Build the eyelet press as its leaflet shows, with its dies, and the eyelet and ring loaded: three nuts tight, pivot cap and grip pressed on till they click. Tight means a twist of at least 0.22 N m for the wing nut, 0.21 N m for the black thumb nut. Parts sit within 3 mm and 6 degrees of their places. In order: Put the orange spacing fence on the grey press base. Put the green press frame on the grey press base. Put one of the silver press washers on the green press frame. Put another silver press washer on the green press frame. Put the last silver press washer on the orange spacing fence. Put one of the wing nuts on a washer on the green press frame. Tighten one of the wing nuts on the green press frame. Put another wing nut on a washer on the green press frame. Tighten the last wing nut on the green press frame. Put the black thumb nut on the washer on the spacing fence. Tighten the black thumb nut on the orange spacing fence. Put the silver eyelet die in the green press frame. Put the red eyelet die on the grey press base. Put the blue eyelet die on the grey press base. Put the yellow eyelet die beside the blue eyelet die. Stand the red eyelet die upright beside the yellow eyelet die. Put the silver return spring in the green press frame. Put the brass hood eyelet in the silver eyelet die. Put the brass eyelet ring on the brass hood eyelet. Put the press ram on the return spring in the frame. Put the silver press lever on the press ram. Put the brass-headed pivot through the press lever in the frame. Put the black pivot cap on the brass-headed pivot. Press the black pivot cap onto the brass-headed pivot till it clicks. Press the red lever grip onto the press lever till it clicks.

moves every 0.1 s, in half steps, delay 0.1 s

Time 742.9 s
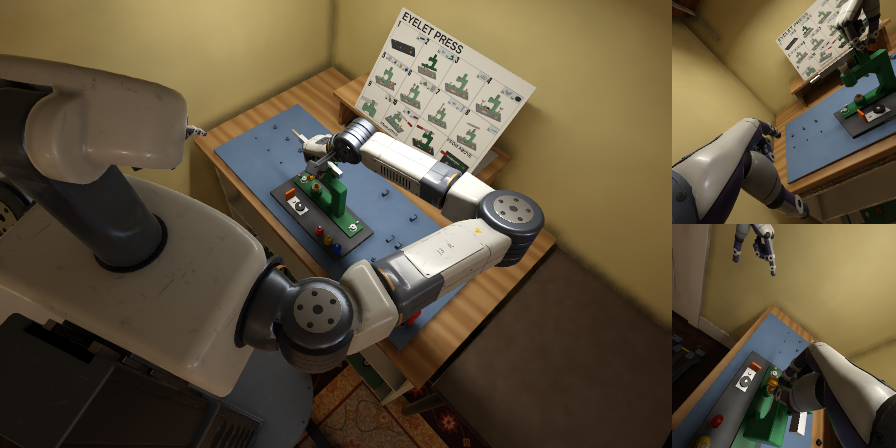C559 R493686395499600501433498574000t515538624i516556626m506545563r489542556l478542551e571627322 L410686411523594525437534431071t515512623i515395623m506456574r490459566l478460559e322666329

hold
hold
hold
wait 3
R504500500496502502500
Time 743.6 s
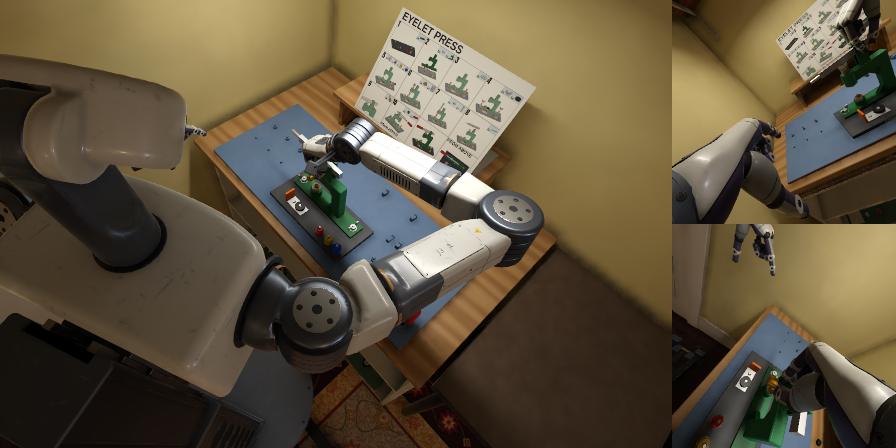C559 R493686395499600501433498574000t515538624i516556626m506545563r489542556l478542551e571627322 L409686411523594525437534431071t515512623i515395623m506456574r490459566l478460559e322666329

R507500501495504504500
R508500503
hold
R503500503
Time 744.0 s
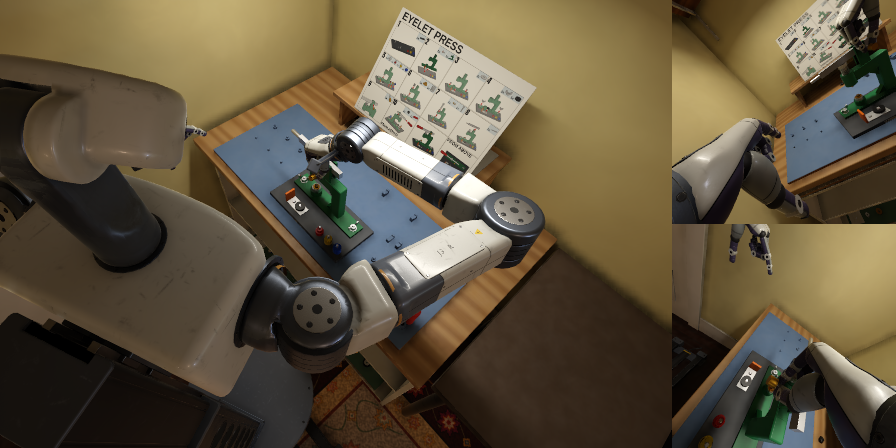C559 R494686395497600499435498576000t515538624i516556626m506545563r489542556l478542551e571627322 L410686411523594525437534431071t515512623i515395623m506456574r490459566l478460559e322666329

R504500505
R504500505
R504500505
hold
